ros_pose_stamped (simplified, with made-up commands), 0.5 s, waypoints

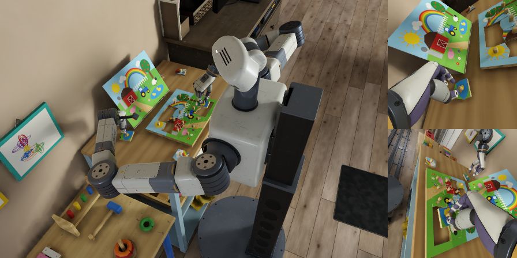R 345 -331 79, 2 4 -100, 54 84 5, 1, tips 15 35 124, 16 57 125, 7 45 63, -10 43 56, -22 42 51. L 617 -38 57, 2 -4 -100, -49 87 -4, 9, tips 15 -30 124, 15 -64 126, 7 -43 74, -10 -40 66, -22 -39 59. Base. Camera -130 685 1108, 31 -59 -74, -91 -42 -5
right_pose: {position: {x: 0.3446, y: -0.3310, z: 0.0794}, orientation: {x: 0.283, y: 0.959, z: 0.023, w: 0.005}}
right_gripper: {position: 0.0006}
right_thumb: {thumb_x: 0.0153, thumb_y: 0.0353, thumb_z: 0.1243}
right_index: {index_x: 0.0161, index_y: 0.0572, index_z: 0.1255}
right_middle: {middle_x: 0.0067, middle_y: 0.0447, middle_z: 0.0630}
right_ring: {ring_x: -0.0104, ring_y: 0.0432, ring_z: 0.0556}
right_little: {little_x: -0.0217, little_y: 0.0416, little_z: 0.0508}
left_pose: {position: {x: 0.6173, y: -0.0380, z: 0.0569}, orientation: {x: -0.255, y: 0.967, z: -0.020, w: 0.006}}
left_gripper: {position: 0.0087}
left_thumb: {thumb_x: 0.0151, thumb_y: -0.0299, thumb_z: 0.1241}
left_index: {index_x: 0.0153, index_y: -0.0639, index_z: 0.1257}
left_middle: {middle_x: 0.0067, middle_y: -0.0432, middle_z: 0.0739}
left_ring: {ring_x: -0.0098, ring_y: -0.0399, ring_z: 0.0660}
left_little: {little_x: -0.0217, little_y: -0.0389, little_z: 0.0593}
base: {forward: 0.0000, left: 0.0000, turn_left: 0.000}

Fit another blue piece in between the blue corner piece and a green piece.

right_pose: {position: {x: 0.3402, y: -0.3717, z: 0.0481}, orientation: {x: 0.329, y: 0.944, z: 0.020, w: 0.005}}
right_gripper: {position: 0.0000}
right_thumb: {thumb_x: 0.0169, thumb_y: 0.0465, thumb_z: 0.1210}
right_index: {index_x: 0.0172, index_y: 0.0463, index_z: 0.1219}
right_middle: {middle_x: 0.0066, middle_y: 0.0447, middle_z: 0.0630}
right_ring: {ring_x: -0.0102, ring_y: 0.0428, ring_z: 0.0557}
right_little: {little_x: -0.0213, little_y: 0.0416, little_z: 0.0508}
left_pose: {position: {x: 0.6175, y: -0.0381, z: 0.0565}, orientation: {x: -0.255, y: 0.967, z: -0.020, w: 0.006}}
left_gripper: {position: 0.0088}
left_thumb: {thumb_x: 0.0153, thumb_y: -0.0305, thumb_z: 0.1249}
left_index: {index_x: 0.0153, index_y: -0.0638, index_z: 0.1256}
left_middle: {middle_x: 0.0066, middle_y: -0.0435, middle_z: 0.0733}
left_ring: {ring_x: -0.0098, ring_y: -0.0399, ring_z: 0.0659}
left_little: {little_x: -0.0214, little_y: -0.0390, little_z: 0.0588}
base: {forward: 0.0000, left: 0.0001, turn_left: 0.000}
